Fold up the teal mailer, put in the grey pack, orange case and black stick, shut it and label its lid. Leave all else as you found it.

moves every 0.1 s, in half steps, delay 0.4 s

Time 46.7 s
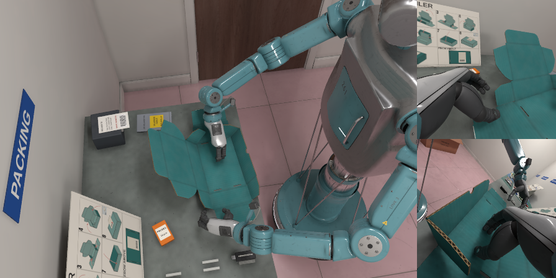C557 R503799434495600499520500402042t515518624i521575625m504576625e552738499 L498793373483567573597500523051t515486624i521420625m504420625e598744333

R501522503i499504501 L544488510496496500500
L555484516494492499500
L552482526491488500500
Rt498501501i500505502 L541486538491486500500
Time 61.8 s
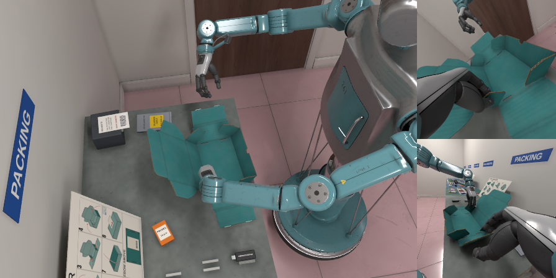C557 R499769484539578451437483424050t515514625i521579626m504580625e563733535 L495788393503600502533501406000t516459623i522448625m505445625e566723356

R507562465e499522468 Li496515492
R505530469
R502510483 Li498514493
R499504493 Li503512495
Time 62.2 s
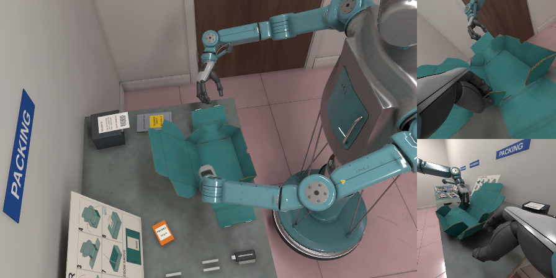C557 R500787481539571442429484432051t515513625i521580626m504580625e564738530 L495788393503600502533501406000t516460623i524449625m505446624e566724356

R498502499
hold
Li500514494
hold
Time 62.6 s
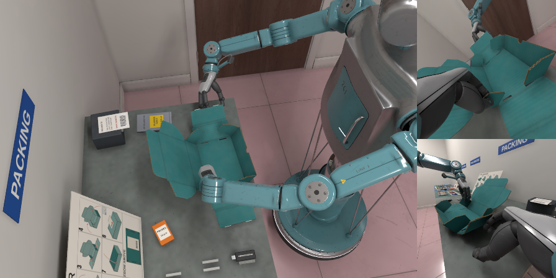C557 R501789479539572442429484432051t515513625i521580626m504580625e565740528 L496788393503600502533501406000t514460623i517448624m504446624e566723356

R498500499
hold
R498500499
hold
hold
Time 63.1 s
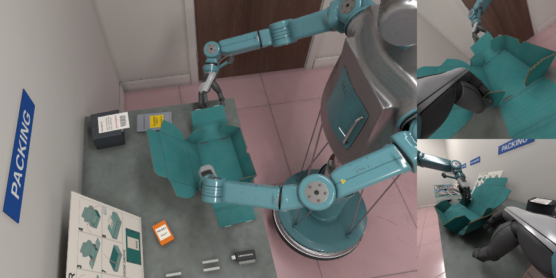C557 R501789479539572442429484432051t515513625i521580626m504580625e565740528 L496788393503600502533501406000t515459623i519448625m505446624e566723356

R501486485511504508500
R504470468518506517500
R510464460516506517500
R510468460509508512500t500498500i500503500m500503500
R514474457506512510500t500497500i500504500
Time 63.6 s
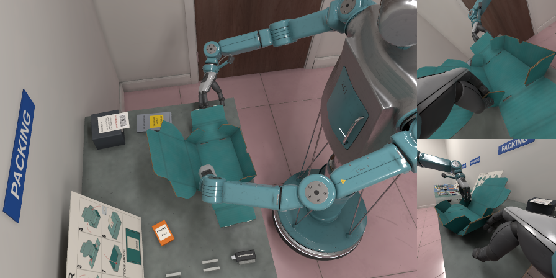C557 R501788477537574444428484432051t515513625i521580626m504580625e566740530 L495788393503600502533501406000t515459623i518448625m505446624e566723356

R518478458503518511500t500498500 L502516496497498501500
R522484459501524514500t500495500i500508500m500505500 L512522502494490508500
R522486464501526514500i500508500 L525528513491484518500e541526429
R517490473501520512500i500507499 L533534518489480521500t503479491m500507497
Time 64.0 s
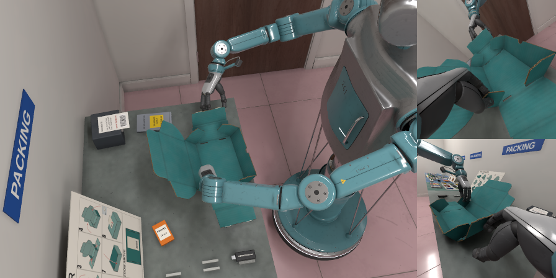C557 R503781469525583449426483435055t515512625i521582625m504582625e573740537 L495788393503600502533501406000t515459623i518448625m505446624e566723356

Re509496509 L535540519489480521500
L526544514491484518500
L516544509492488514500
Ri501500500 L506544501
